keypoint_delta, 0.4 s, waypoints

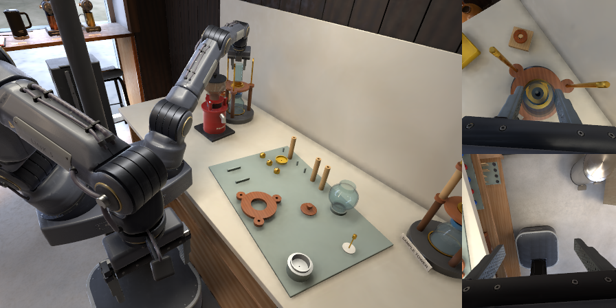R -117 463 260, 0 100 0, -80 0 -60, 110. L 59 495 1420, 3 91 42, 100 0 -7, 49. Base. Camera 781, 2 60 80, 100 -4 0

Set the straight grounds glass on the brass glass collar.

R500500500 L501516499491499501511499500 B500500500
